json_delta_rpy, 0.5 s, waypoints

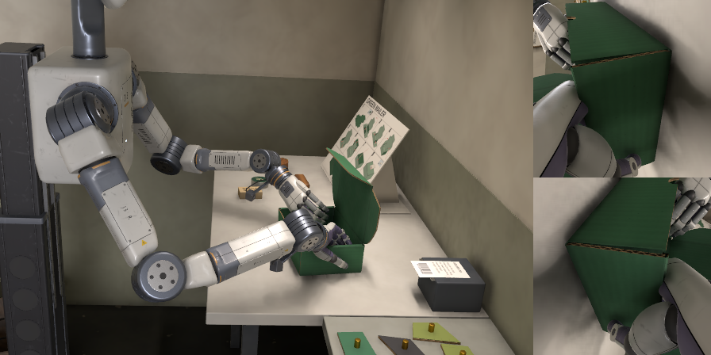R 646 -99 32, 75 10 -66, -13 99 0, 13, tips 16 37 122, 21 65 124, 3 65 125, -12 65 121, -28 65 109. L 618 131 38, 81 -2 -59, 3 100 -1, 30, tips 15 -25 124, 21 -70 125, 4 -69 125, -12 -70 121, -28 -72 109. Base. Camera 348 -1442 745, 7 93 -35, 100 -6 5

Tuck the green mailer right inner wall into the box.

{"right": {"position": {"x": 3.3, "y": 1.2, "z": -11.7}, "rotation": {"roll": 0.5, "pitch": -5.8, "yaw": 0.0}, "grip": 0.30, "thumb": {"thumb_x": -0.7, "thumb_y": -13.2, "thumb_z": 0.9}, "index": {"index_x": 0.0, "index_y": 3.3, "index_z": 1.4}, "middle": {"middle_x": 1.0, "middle_y": 4.0, "middle_z": 0.0}, "ring": {"ring_x": 0.1, "ring_y": 4.9, "ring_z": 0.0}, "little": {"little_x": -0.4, "little_y": 7.8, "little_z": -0.1}}, "left": {"position": {"x": 0.1, "y": 0.7, "z": -7.5}, "rotation": {"roll": 0.4, "pitch": -1.0, "yaw": -0.3}, "thumb": {"thumb_x": 0.4, "thumb_y": -0.3, "thumb_z": -0.2}, "index": {"index_x": 0.0, "index_y": 0.1, "index_z": 0.0}, "middle": {"middle_x": 0.0, "middle_y": -1.0, "middle_z": -0.7}, "ring": {"ring_x": 0.0, "ring_y": -0.1, "ring_z": 0.0}, "little": {"little_x": 0.1, "little_y": -0.2, "little_z": 0.0}}, "base": {"forward": 0.0, "left": -0.1, "turn_left": 0.0}}
